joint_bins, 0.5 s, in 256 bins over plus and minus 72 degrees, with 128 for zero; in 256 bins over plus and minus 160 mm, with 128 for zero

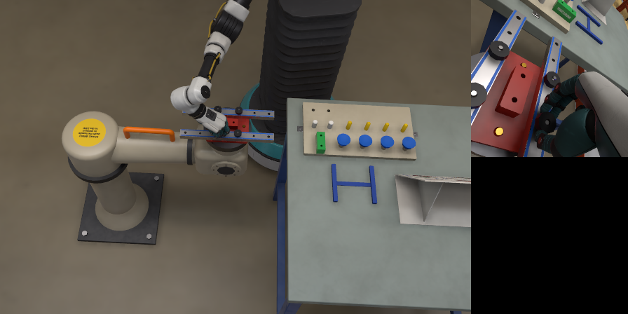R joints 40 36 51 64 -96 -89, 486 -452 914, 0 0 -100, 33 94 0, 22, tips 16 28 124, 23 65 125, 6 65 125, -10 40 64, -21 39 58. Torso joints 441. Base. Camera 1456 -541 2524, -47 8 -88, 13 99 2

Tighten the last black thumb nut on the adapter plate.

105 135 159 137 151 170 20 127 123 130 128 130 128 128 130 129 128 128 124 128 129 126 128 128 128 128
